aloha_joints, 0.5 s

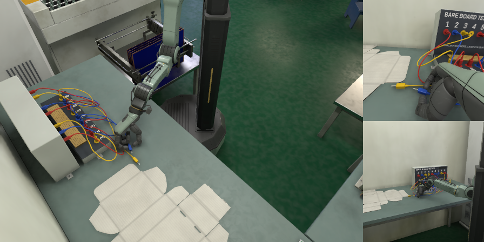R joints -73 11 90 -14 -57 62, 273 610 761, -20 46 -86, 91 40 0, 8, tips 22 37 129, 24 76 131, 8 52 89, -13 48 79. Torso joints 595. Base. Camera 28 1259 1761, 1 -63 -78, -100 -2 0
[-1.277, 0.197, 1.575, -0.237, -0.992, 1.088, 0.07, 0.022, 0.037, 0.129, 0.024, 0.076, 0.131, 0.008, 0.052, 0.089, -0.013, 0.048, 0.079, 0.595, 0.000, 0.000, 0.000]

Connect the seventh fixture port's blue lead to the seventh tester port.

[-1.276, 0.197, 1.575, -0.237, -0.992, 1.088, 0.02, 0.022, 0.039, 0.129, 0.024, 0.071, 0.131, 0.008, 0.052, 0.089, -0.013, 0.048, 0.080, 0.595, 0.000, 0.000, 0.000]
